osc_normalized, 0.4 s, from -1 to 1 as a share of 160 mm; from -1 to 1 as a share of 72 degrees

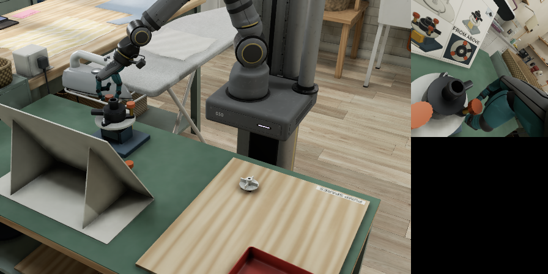R 383 -319 133, 0 1 -100, 70 -72 -1, 17, tips 13 19 104, 12 60 105, 6 37 62. Base. Camera 1377 569 811, -74 -41 -53, -49 87 1

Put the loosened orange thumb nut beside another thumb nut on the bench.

[0.000, -0.003, -0.001, 0.005, 0.000, -0.443, 0.56, 0.000, 0.000, 0.000, 0.000, 0.000, 0.000, 0.000, 0.000, 0.000, 0.000, 0.000, 0.000]
